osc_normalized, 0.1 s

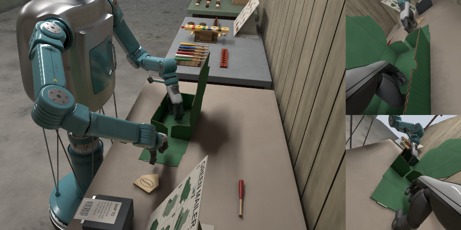R 441 -245 20, 3 12 -99, 24 96 12, 28, tips 16 17 107, 16 77 108, 6 44 74. L 432 59 16, -1 2 -100, -66 75 2, 35, tips 15 -22 124, 21 -71 124, 4 -72 124. Base. Camera 669 -1133 777, -17 83 -53, 98 22 3

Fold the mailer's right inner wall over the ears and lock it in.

[0.020, -0.006, -0.035, 0.000, -0.001, 0.014, 0.41, 0.000, 0.000, 0.000, 0.000, 0.000, 0.000, 0.000, 0.000, 0.000, 0.000, 0.000, 0.000, 0.000, 0.000, 0.000, 0.21, 0.000, 0.000, 0.000, 0.000, 0.000, 0.000, 0.000, 0.000, 0.000, 0.000, 0.000, 0.000]
